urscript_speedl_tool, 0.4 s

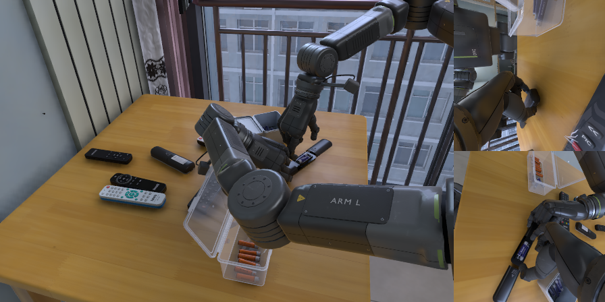R 172 518 736, 23 95 20, -71 31 -64, 41, tips 15 8 117, 15 85 118, 6 43 74, -10 40 66, -21 39 60. L 108 560 685, 47 76 45, -69 0 73, 17, tips 12 -25 124, 14 -69 125, 7 -45 62, -10 -43 55, -22 -42 51. Base. Camera 573, -3 58 82, 100 5 0

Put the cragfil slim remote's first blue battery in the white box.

speedl(in_tool([-0.001, 0.010, 0.008, -0.18, 0.13, 0.84]), a=5) # right
rq_move(211) # right
set_thumb([0.004, 0.037, -0.018]) # right
set_index([0.004, -0.043, -0.015]) # right
set_middle([0.000, 0.000, 0.000]) # right
set_ring([0.000, 0.000, 0.000]) # right
set_little([0.000, 0.000, 0.000]) # right
speedl(in_tool([0.000, 0.000, 0.000, 0.00, 0.00, 0.00]), a=5) # left
rq_move(249) # left
set_thumb([0.000, 0.000, 0.000]) # left
set_index([0.000, 0.000, 0.000]) # left
set_middle([0.000, 0.000, 0.000]) # left
set_ring([0.000, 0.000, 0.000]) # left
set_little([0.000, 0.000, 0.000]) # left
set_base([0.000, 0.000, 0.000])
